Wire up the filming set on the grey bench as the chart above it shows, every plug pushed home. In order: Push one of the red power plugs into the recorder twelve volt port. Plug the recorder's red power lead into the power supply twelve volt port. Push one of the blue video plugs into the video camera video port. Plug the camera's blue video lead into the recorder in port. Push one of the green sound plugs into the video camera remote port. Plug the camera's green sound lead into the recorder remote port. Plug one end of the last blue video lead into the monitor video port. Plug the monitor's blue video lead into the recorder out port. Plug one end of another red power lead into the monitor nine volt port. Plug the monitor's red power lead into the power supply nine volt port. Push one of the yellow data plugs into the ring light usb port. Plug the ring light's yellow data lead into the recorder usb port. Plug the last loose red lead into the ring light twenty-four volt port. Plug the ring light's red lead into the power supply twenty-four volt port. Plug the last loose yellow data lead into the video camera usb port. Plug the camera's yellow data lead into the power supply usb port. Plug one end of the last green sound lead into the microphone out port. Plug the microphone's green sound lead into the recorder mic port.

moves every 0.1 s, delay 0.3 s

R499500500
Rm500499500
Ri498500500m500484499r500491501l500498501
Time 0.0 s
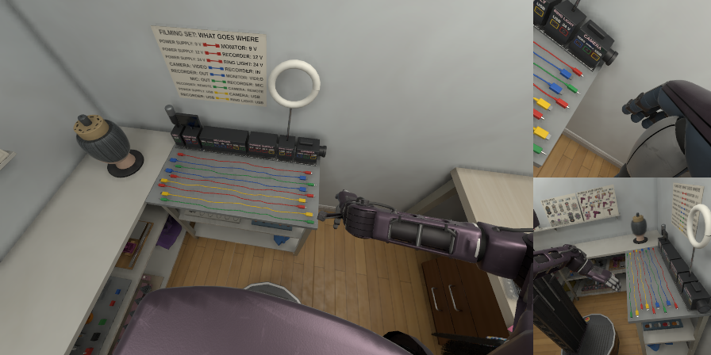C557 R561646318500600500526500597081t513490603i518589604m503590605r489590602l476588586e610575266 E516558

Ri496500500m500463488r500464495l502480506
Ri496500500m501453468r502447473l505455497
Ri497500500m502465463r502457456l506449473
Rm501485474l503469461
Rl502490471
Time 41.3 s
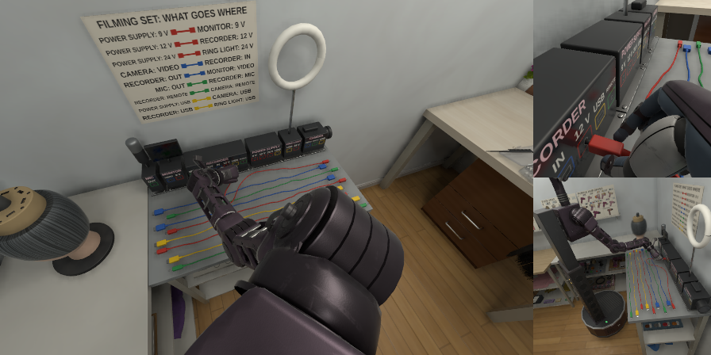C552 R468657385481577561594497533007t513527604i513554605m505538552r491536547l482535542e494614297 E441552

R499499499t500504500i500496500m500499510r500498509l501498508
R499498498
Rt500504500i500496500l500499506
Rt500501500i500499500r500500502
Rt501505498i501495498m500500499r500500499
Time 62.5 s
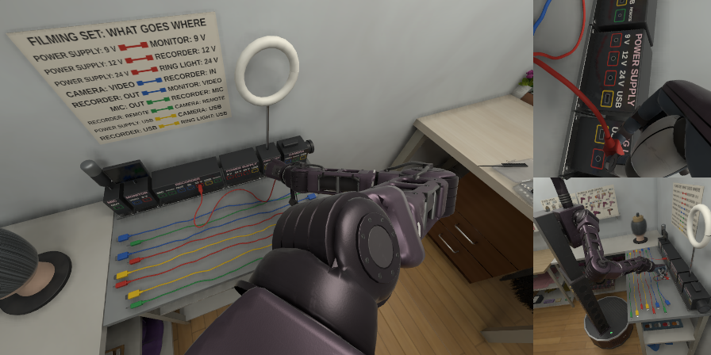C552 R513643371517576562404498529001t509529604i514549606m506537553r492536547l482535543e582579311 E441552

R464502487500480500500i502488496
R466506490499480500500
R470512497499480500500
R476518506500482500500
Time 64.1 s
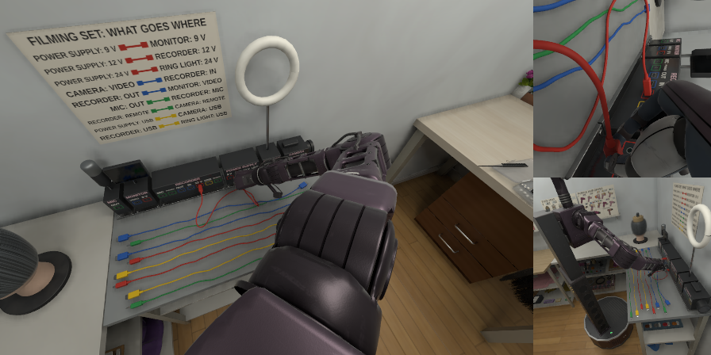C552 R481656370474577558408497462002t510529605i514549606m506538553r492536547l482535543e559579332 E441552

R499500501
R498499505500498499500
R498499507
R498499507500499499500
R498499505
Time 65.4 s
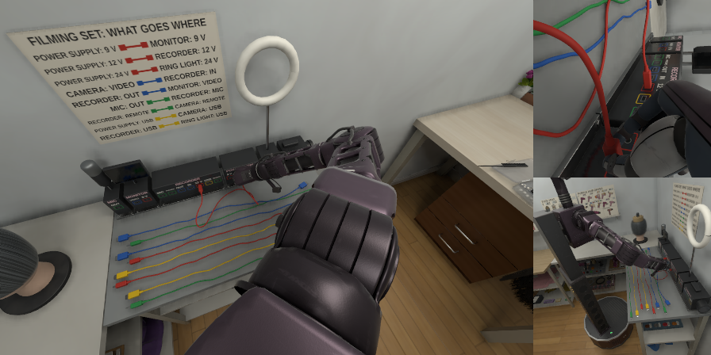C552 R480656374474577558408499460002t511528604i514548606m506537556r492535549l482534545e556577335 E441552

R497500503t503524490i504478489m500500499r500500499
R497500505t504527487i505474486m500500498r500501498l500501499
R497500506t504529485i506473484
R498500505m500500498l500501499
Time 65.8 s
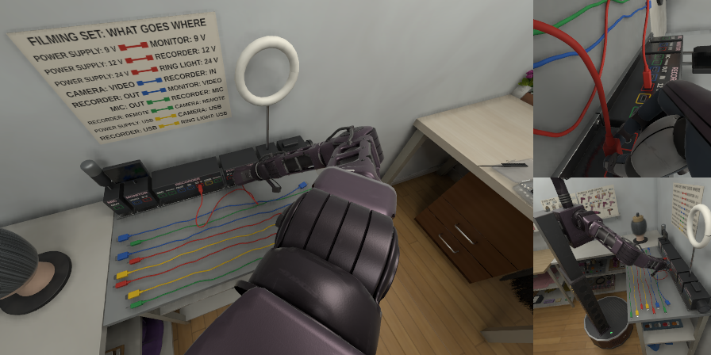C552 R480656374474577558408499460001t510529605i513548605m506537556r492535550l482534545e555577335 E441552

Rt503529487r499500499l500500499
Ri505474485l500500499
hold
hold
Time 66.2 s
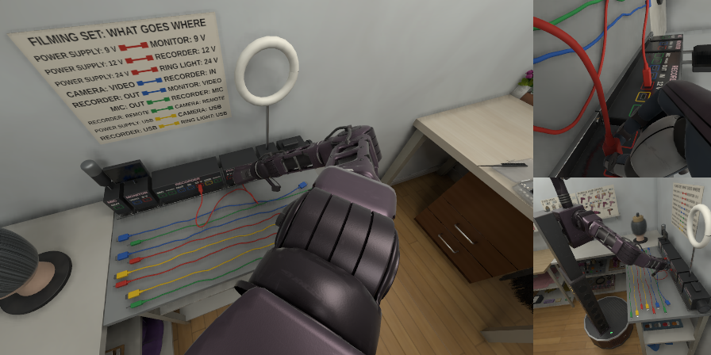C552 R480656375474577557408498460000t510529604i514547605m506537554r492536548l482535544e554577336 E441552

R497500504t506539477i507467477
R496500504t507540475i508465475
R495500505t507541474
R495500506t507540475i508465474
hold
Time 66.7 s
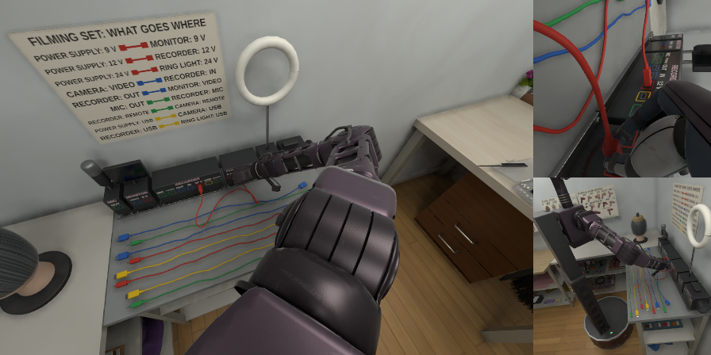C552 R480656375474578557408498460000t510529604i514546605m506537553r491536547l482535543e554577336 E441552

R495500507
R495500508
R496500508t508540475
R495500510
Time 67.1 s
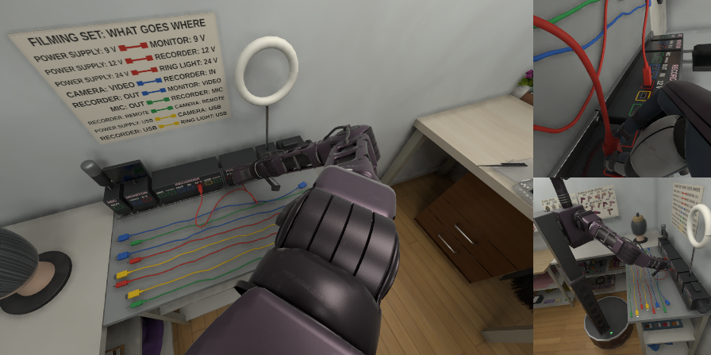C552 R479656376474578557408499460000t511530604i514547605m506537553r491536547l482535543e553577337 E441552

R495500511
R495500509
R497500507501500500500
hold
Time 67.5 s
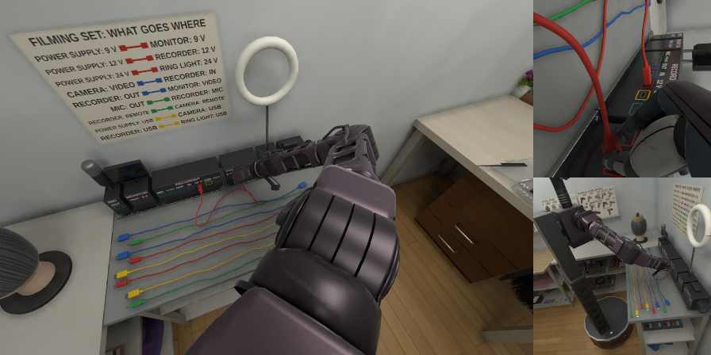C552 R479656377474578557408499460000t512530604i514547605m506537553r491536547l482535543e552577338 E441552

hold
R498500502
R499499498t503531483i506470482
R499499498t501511496i502489496
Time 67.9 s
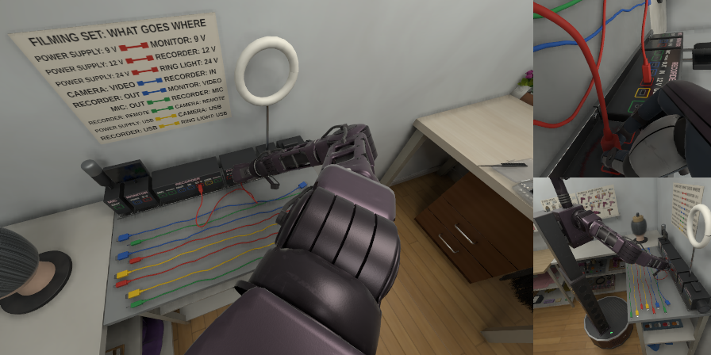C552 R479656378474578557409499460000t514530604i514548605m506537553r491536547l482535543e552577338 E441552

Rt501499500i500501500
R499499499t501497500i500503500
Rt500496500i499505500
Rt500495500i499506500m500500502r500500501l500500502
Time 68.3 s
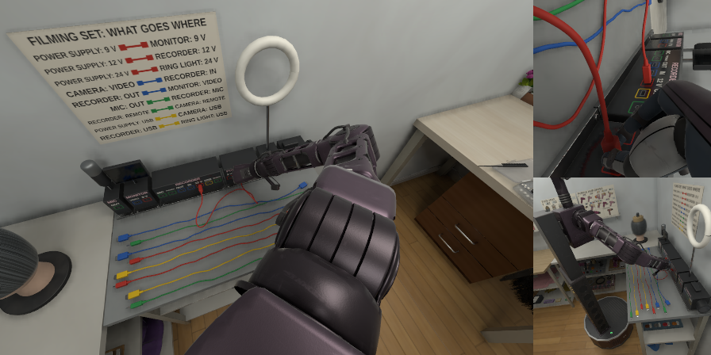C552 R479656376474577558408499460000t513530604i514548605m506537553r491536547l482535543e554577336 E441552

Rt499496500i499504500m500499506r500498505l500499503
Rt499498500m500498506r500499504l501498505
R500499498m499500505
R501495496m499501504r500500502l500500502
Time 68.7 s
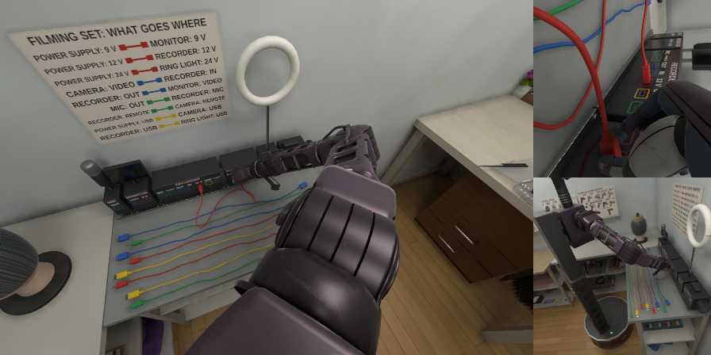C552 R479656376474577558408499460008t514525604i514553605m506537554r491536548l482535543e554577336 E441552

R502488493m500500502l500500501
R504481486m500500502r500500502l500500501
R503477479t500496500i500505500l500500501
R495477469r500500502l500500501
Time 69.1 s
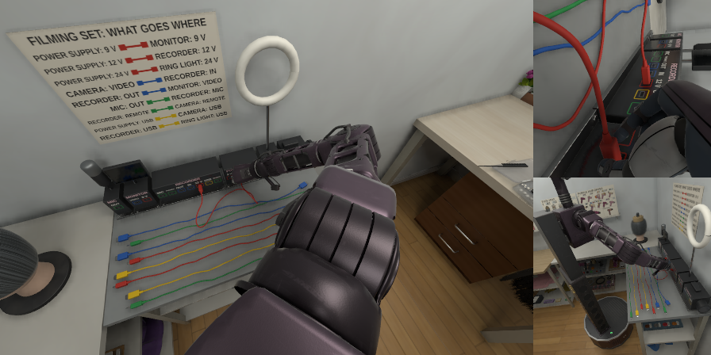C552 R479655376474577558408499460010t513523604i513555605m505536560r491534552l482533548e554576336 E441552

R484480463t500496500l501500501
R475484460
R471487460
R469488460
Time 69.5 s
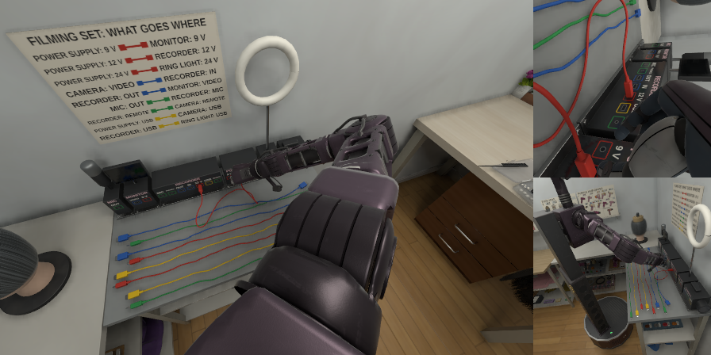C552 R480647367474577558408499460015t513520604i513559605m505536562r491534554l481533549e560570335 E441552

R470489461
R474490466
R480492473
R489496485
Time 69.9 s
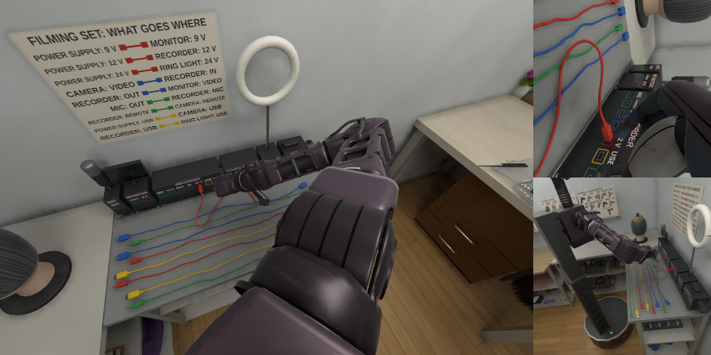C552 R469641351474577558408499460017t513518604i513560605m505536562r491534555l482533550e559573335 E441552

hold
R499500499
hold
hold
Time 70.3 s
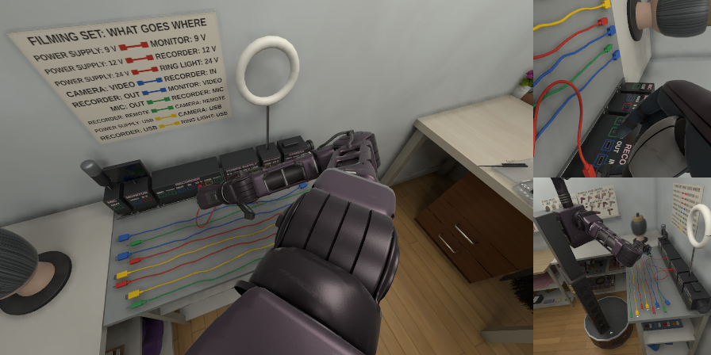C552 R461637340474577558408499460017t513518604i513560605m505536562r491534555l482533550e555580334 E441552

R499500500
R500500505500503500500
R501500512500510501500
R505500522499517502500
R512501531499524502500e507518485
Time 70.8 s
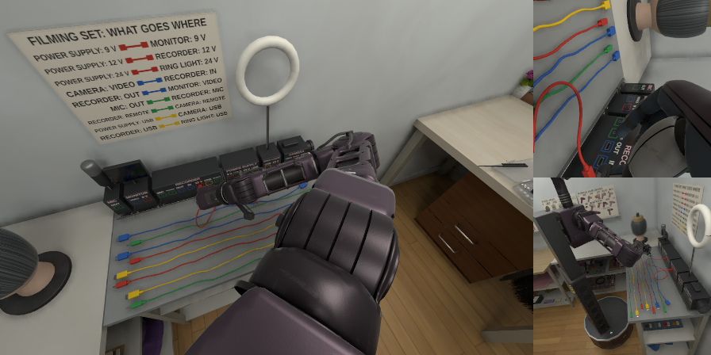C552 R461637340474577558408499460017t513518604i513560605m505536562r491534555l482533550e555580334 E441552

R523503540499532502500e511525478
R538506545499538502500e514527472
R556508547499543501500e517524469
R575510544499548500500e519522465
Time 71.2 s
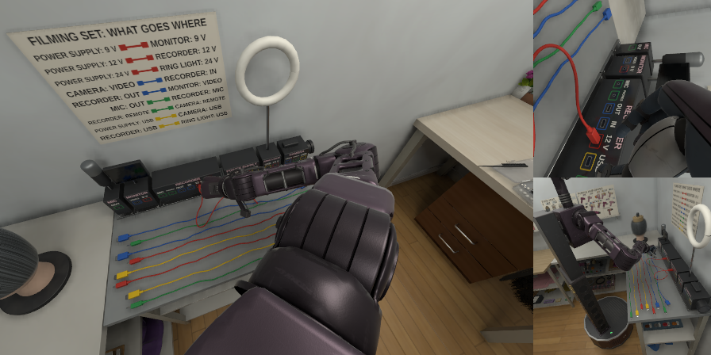C552 R465638351489578562401496487017t513518604i513560605m505536562r491534555l482533550e556584331 E441552

R589510537499549499500e521519463
R595509526500547497500e520515463
R594507515501543496500e518510466
R585504505501536495500e515506471
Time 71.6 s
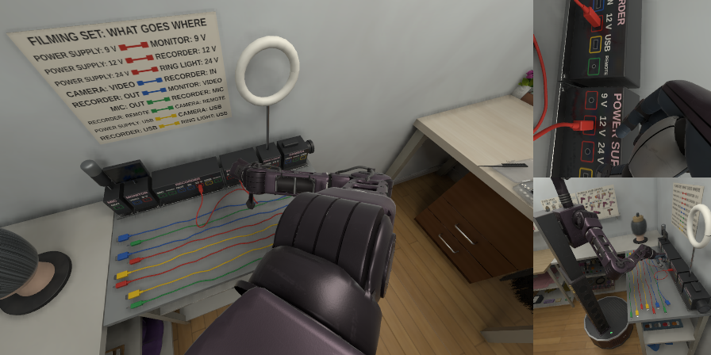C552 R487641368521580557409494541017t513518604i513560605m505536562r491534555l482533550e563594319 E441552

R567502500501528496500e512504478
R542500498502518497500
R519500498501508497500
R505500499500503498500
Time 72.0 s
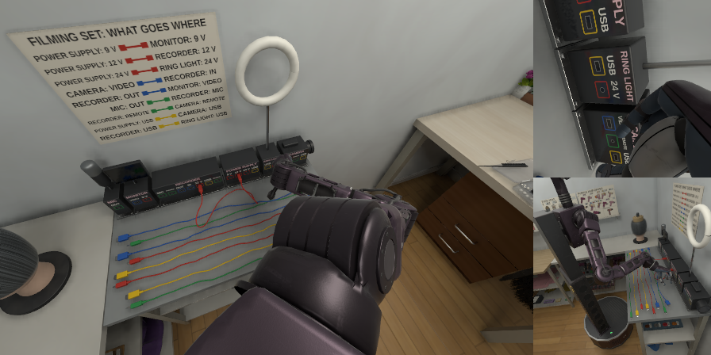C552 R529644376554578531452498588017t513518604i513560605m505536562r491534555l482533550e571598305 E441552

hold
R498499499
hold
R499503499500498500500
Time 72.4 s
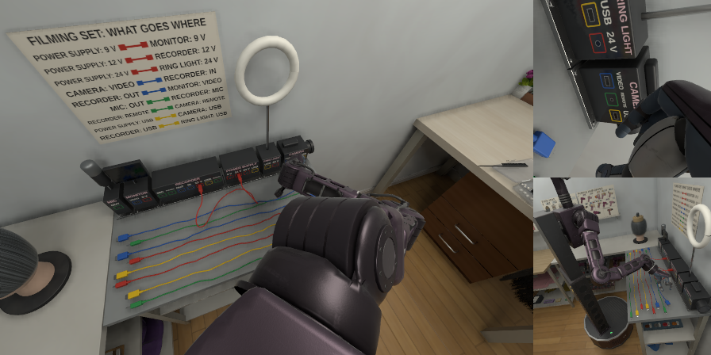C552 R537644375559577525463498593017t513518604i513560605m505536562r491534555l482533550e573598302 E441552

R501512500500494500500
R503523501501489500500
R505532501501484500500
R505537500500483500500
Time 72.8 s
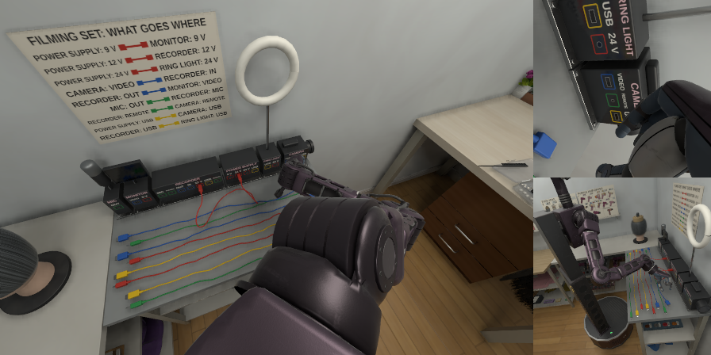C552 R537645375558577527461498592017t513518604i513560605m505536562r491534555l482533550e573598302 E441552

R504535499500487500500
R502530499500493500500
R500522500500497500500
R499514500t500505500i500495500
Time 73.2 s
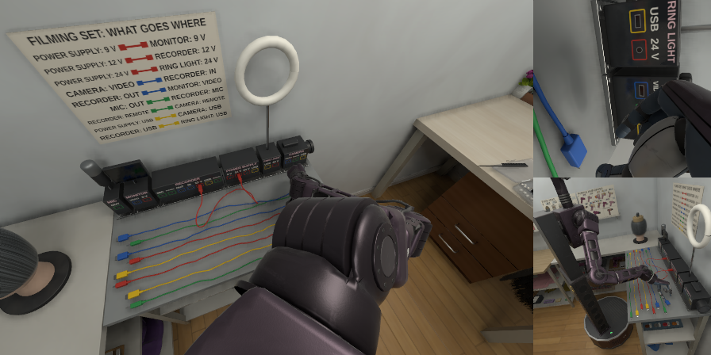C552 R539659376552576538443498582017t513518604i513560605m505536562r491534555l482533550e575598299 E441552

R498507499
R499503499t500505500i500495500
Rt501504500i500495500
Rt501504500i500495500
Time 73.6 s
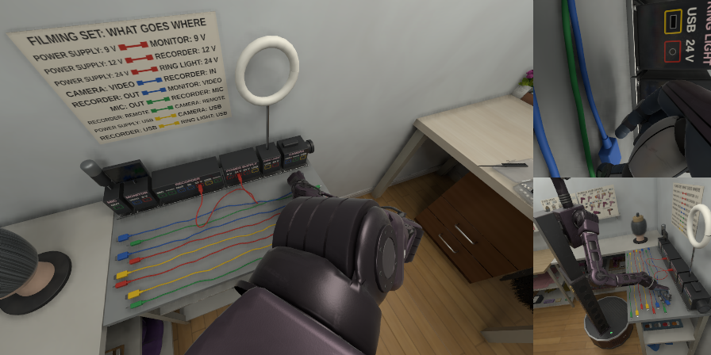C552 R540667376550576541439498579014t513521604i513558605m505536562r491534555l482533550e573601297 E441552

Rt501504500i500495500
Rt501502499i500497499
Rt502507498i501493498m500500499r500500499l500500499
Rt502510497i501491497m500500497r500500498l500500498
hold
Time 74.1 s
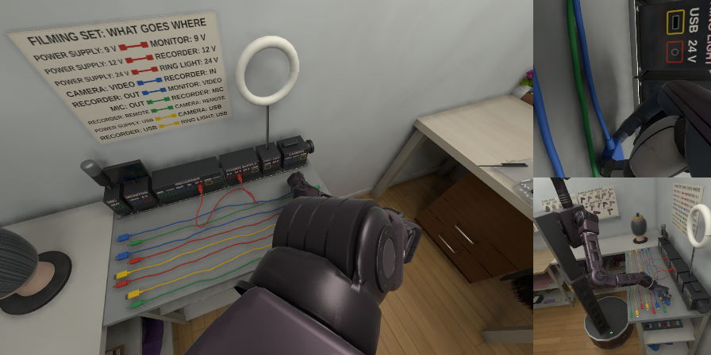C552 R539668376550576541439497579009t511523605i513553606m505536562r491534555l482533550e572602297 E441552

Rt501508498i501493498m500500497r500500498l501500498
Rt502505499i501496499m500500497r500500498l501500498
R499493499500499500500i501495499r500500498e506492504
R498483499500497500500m500500498r500500498l500500498
R498480498500492500500t500506499r500501498l500501499
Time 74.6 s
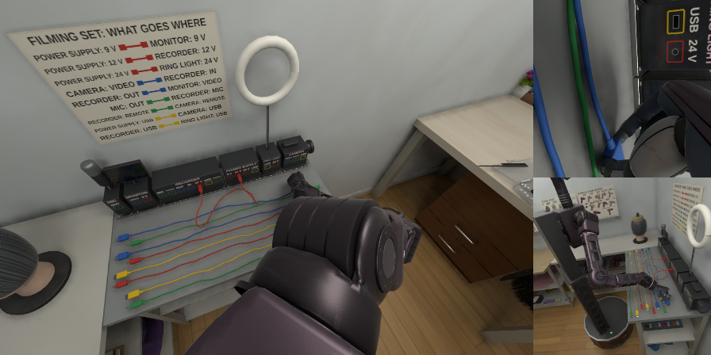C552 R539668376550576541439497579008t512524604i513552605m505537559r491534553l482533548e572602297 E441552

R497482497500486500500
R496486496500482500500
R496488495500480500500
R496489495500480500500
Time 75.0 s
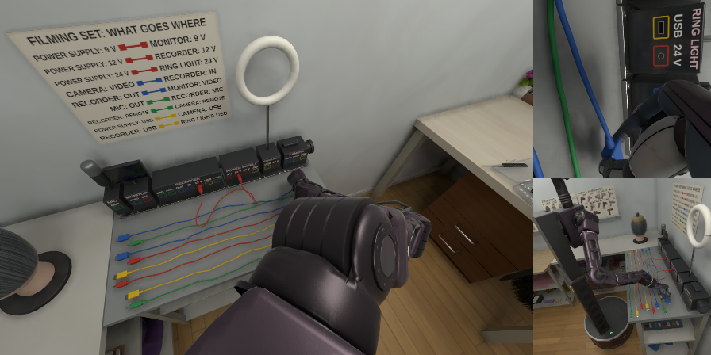C552 R539663376549576542437497577008t513524604i513553606m505537557r492534551l482533546e576597298 E441552

R496489496500481500500
R497490497500480500500
R497490497500480500500
R497491498500480500500
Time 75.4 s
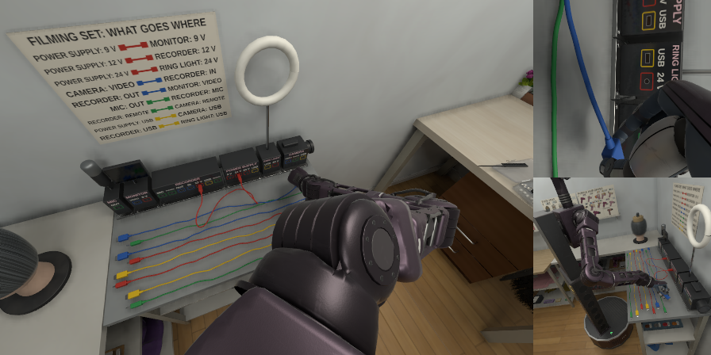C552 R538658375536577553419498558008t512524604i513553606m505537557r492535550l482534545e583587300 E441552

R497491499500481500500
R498492500500481500500
R498492502500480500500
R499494505500480500500
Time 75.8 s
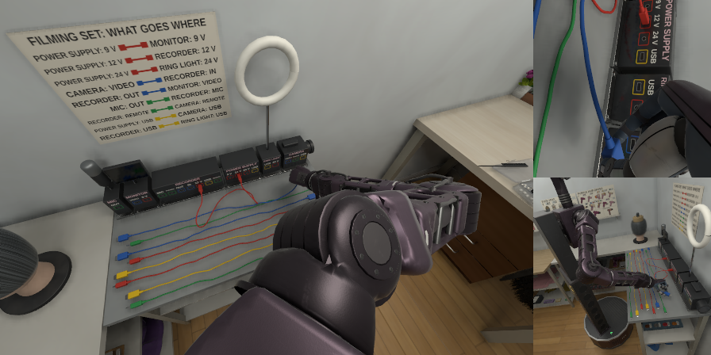C552 R536653374517577562404497529008t512524604i513553606m505537557r492535550l482534545e587578302 E441552

R500495508500480500500
R500499512500480500500
R498503516500481500500
R495509520500482500500
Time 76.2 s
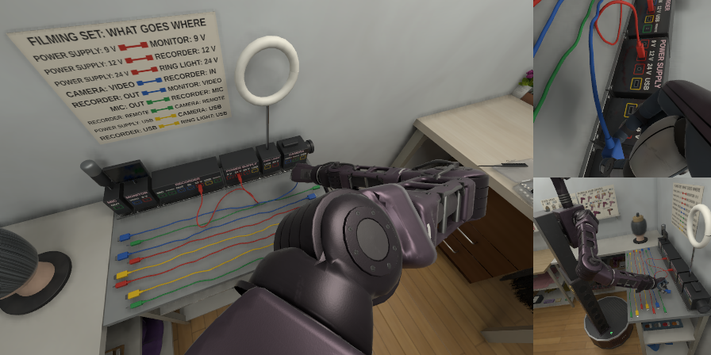C552 R535650375499576564400497501008t512524604i513553606m505537557r492535550l482534545e587573306 E441552

R493515523500485500500
R492514523500489500500i501493498
R492509519500494499500t500507498i501492497m500500499
R495504511t500506499i501493498r500500499l500500499
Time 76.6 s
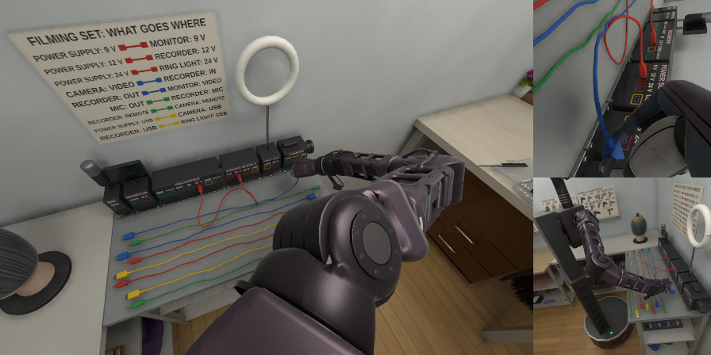C552 R534652381480576562404497473008t512524604i513553606m505537557r492535550l482534545e581575315 E441552

R498501503t500505499i501494498
R500500499500500500500
hold
Rr500500501l500500501
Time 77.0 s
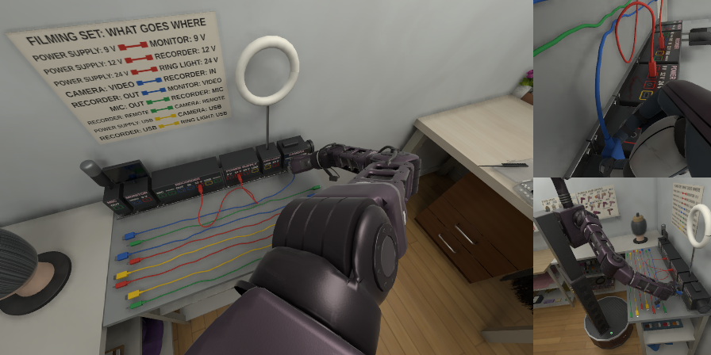C552 R531656389474576559407497463008t512524604i513553605m505537556r492535550l482534545e571581322 E441552

hold
hold
hold
hold
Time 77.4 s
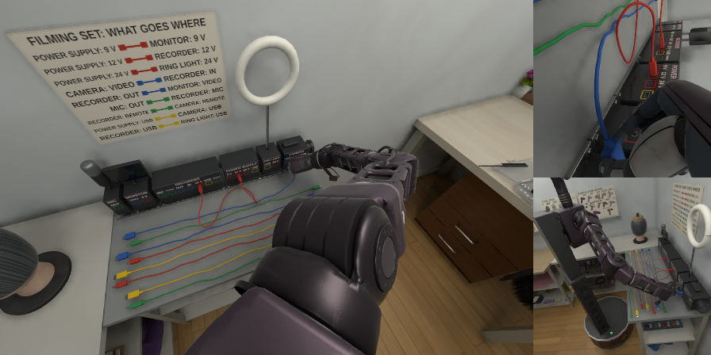C552 R531656389474576559407497463008t512524605i513553605m505537556r492535550l482534545e571581322 E441552

R497498502498501498500
R496497505497503497500
R496497506498503497500t500506498
R497498505
R497499504
R498499503
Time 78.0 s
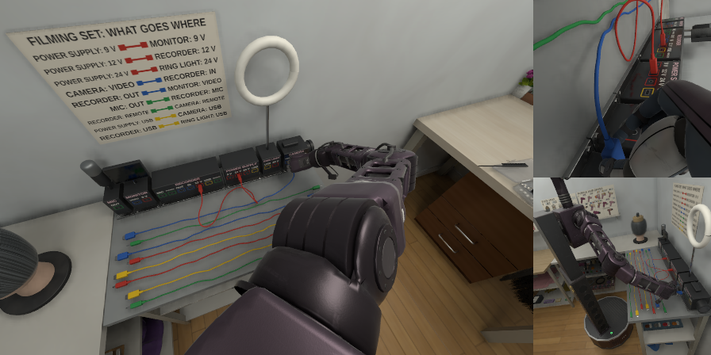C552 R530656390477578558406498465008t512524605i513553605m505537556r492535550l482534545e570580323 E441552

R498499502
Rt499507499i501492498r500500499
Rt499508498i501491497m500501499l500500499
Rt499509498i501490497m500501498r500501498l500501498
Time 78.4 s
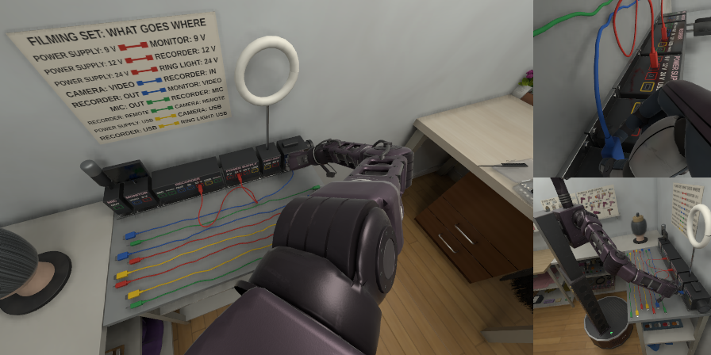C552 R529656392478579558406499466008t513524604i514553605m505537556r492535550l482534545e569580325 E441552

Rt500511497i501489497
Rt500512497i501488497m500500498r500501498
Rt501512497
Rt501511497i502488496
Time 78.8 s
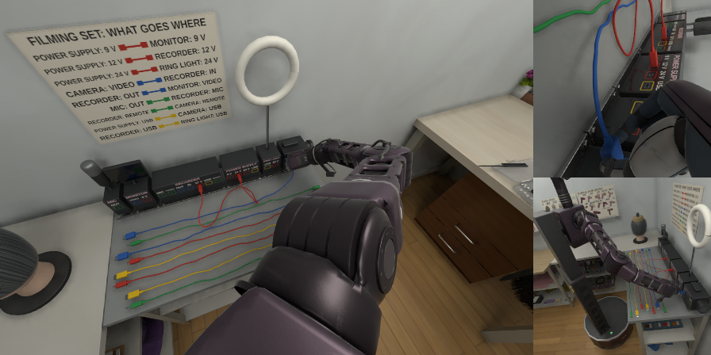C552 R529656392478579558406499466008t512525604i514552605m505538555r492535549l482534544e568580325 E441552

Rl500500499
hold
hold
R499499500
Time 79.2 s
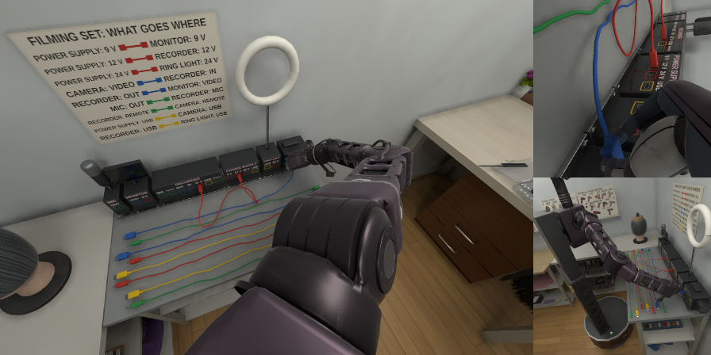C552 R529656392478579558406499466007t512525604i513552606m505538553r492536547l481535543e568580325 E441552

R499499502t502519493i503481492m500500501l501500501
R499499503t503527488i504473486
R498499505t503528488i504473486
R497499505i503472486m500500499
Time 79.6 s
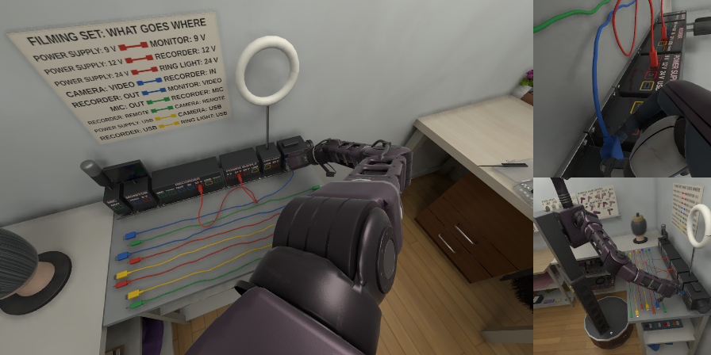C552 R529656392478579558406499466007t512525604i514552605m505538553r492536547l481535543e568580325 E441552

Rl500500499
hold
hold
hold
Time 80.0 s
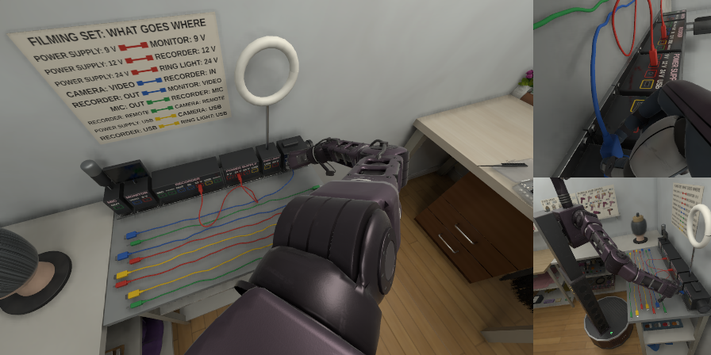C552 R529656394478579557406499465006t512526604i514552605m505538553r492536547l482535543e567580327 E441552

hold
R498500505t505537480i508464478
R498500506t505539478i508463475
hold
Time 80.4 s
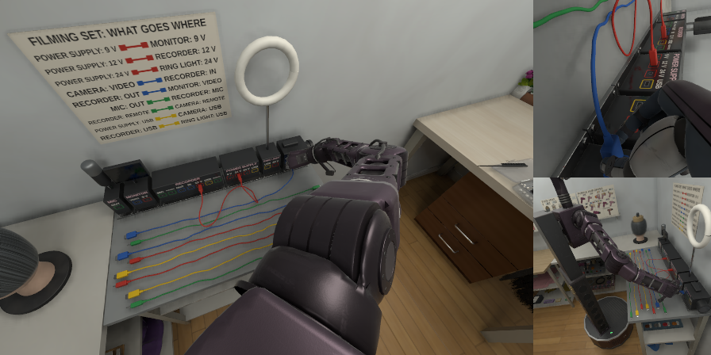C552 R529656394478579557406499465006t512526604i513552605m505537553r492536547l482535542e567580327 E441552

R497499506t505538478i508462474
R497499507
R497499507
R497500506
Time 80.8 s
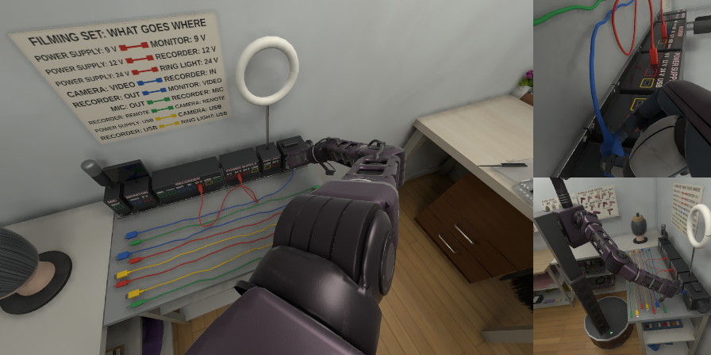C552 R529656394478579557406499465005t513527604i514552605m505537553r492536547l482535542e566581327 E441552

R497499505t503535479i508460473
R497499505
R497499507
hold
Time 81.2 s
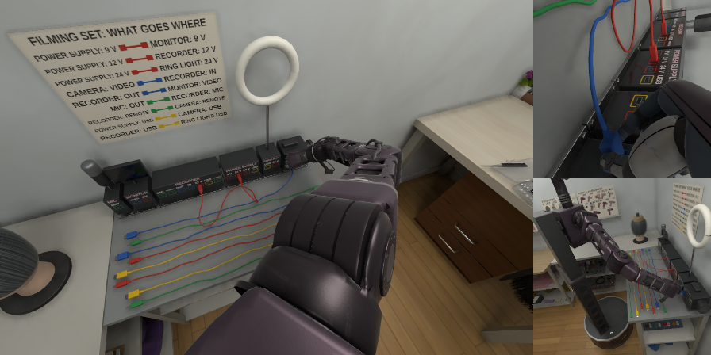C552 R529656395478579557406499465005t514528603i513554605m505537553r492536547l482535542e565581327 E441552

Rt502534480i508459473
hold
hold
R497499501
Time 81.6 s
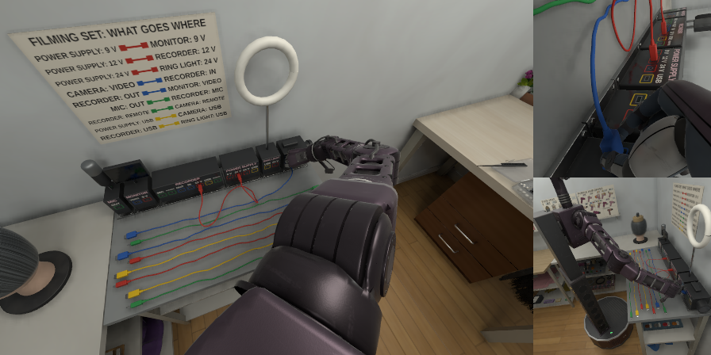C552 R529656396478579557406499465005t514529603i514554605m505537553r492536547l482535542e564582328 E441552

R498499497t500527487i505466482
Rt500510497i501487496
R497499498t501499500i500501500
Rt501498499i500504500
Rt501498499i501505500
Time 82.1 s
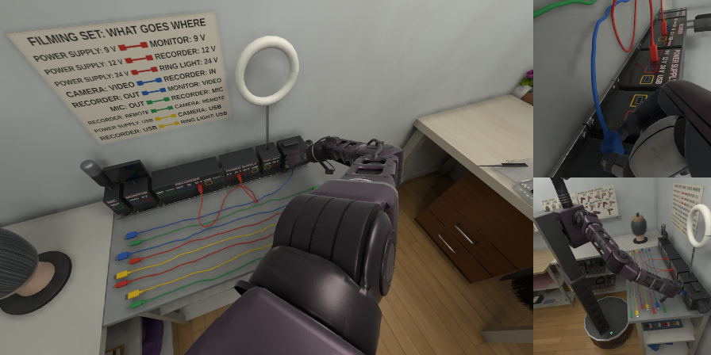C552 R529656395479579557406500466005t513528603i514554605m505537553r492536547l482535542e565581327 E441552

hold
R499498498i500499500
R500494496i500498500
R502488493
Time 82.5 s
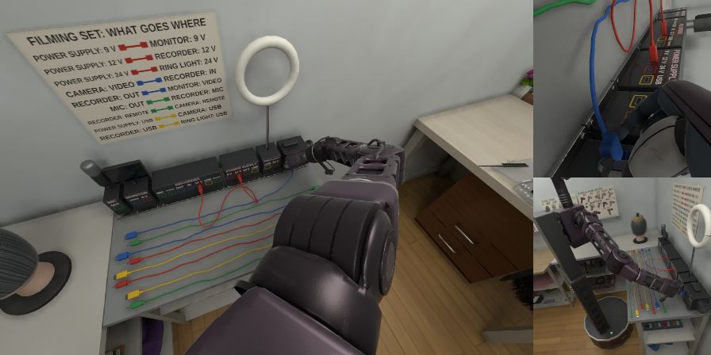C552 R529656395479579558406500466011t514524603i514557605m505537553r492536547l482535542e566581326 E441552

R504481486t500501500
R503477479t500496501i500502500m500499503r500500501l500499502
R490478473t499496501i499503500m500499506r500497503
R474483469t499496501m500499507r500498505l500498505e518484488
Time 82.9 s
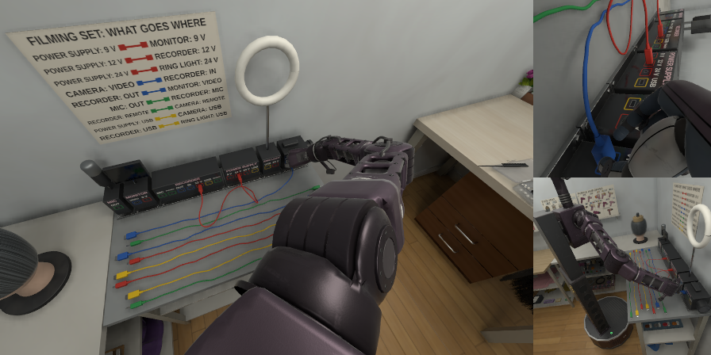C552 R529654393479579558406500466011t514523603i514556605m505537553r492536547l482535542e569578326 E441552

R463490470i499502500m500500505r500499503l500500503e510492492
R457493472m500500504r500500502l500500502e502493500
R455495473r500500502l500500501
R455495472t499499500l500500501
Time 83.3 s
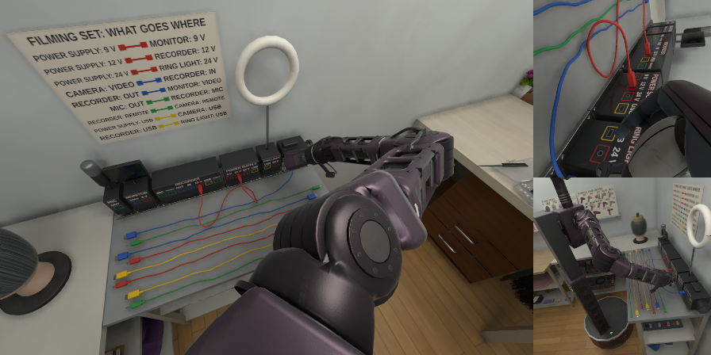C552 R524645382479579558406500466015t514520604i513559605m505536559r492534551l482533546e578568322 E441552

R455495472r500500502l500500501
R455495472r500500503l501499503
R455495473r500500502
R455495472l501500501
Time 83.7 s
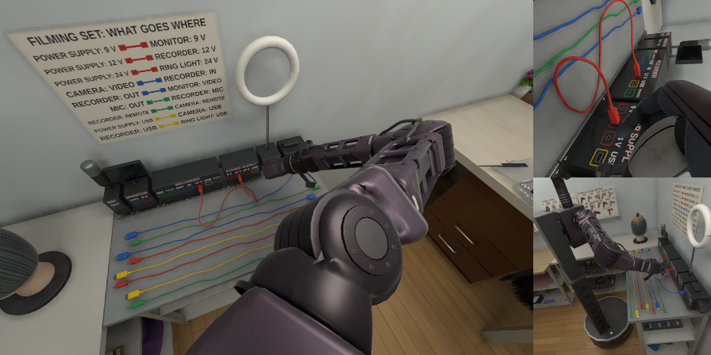C552 R505643370479579558406500466017t513519604i513560605m505536562r492534553l481533548e577564324 E441552

R460496475
R466496479e479503514
R467496480e485513507
R464496477e487526501
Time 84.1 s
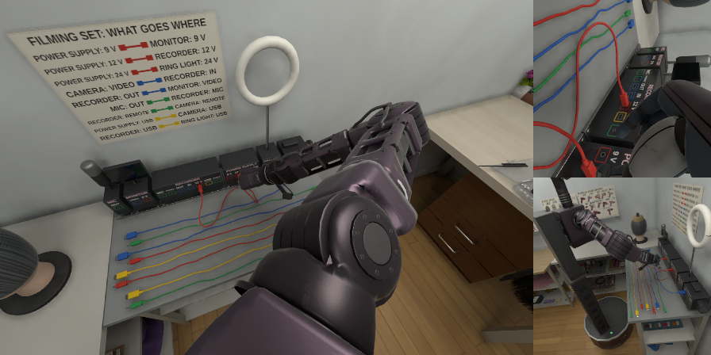C552 R487641358479579558406500466017t513518604i513560605m505536562r492534555l482533550e568561333 E441552

R459496474
R455495472
R456495473
R463495478
